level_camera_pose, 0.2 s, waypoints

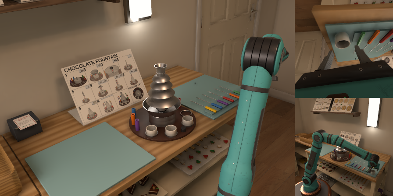R 528 658 1363, -45 82 35, -61 0 -79, 67. Camera 729, -3 47 88, 100 5 0
R632664591455582535439500421067

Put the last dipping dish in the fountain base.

R632672591454582535440500420067
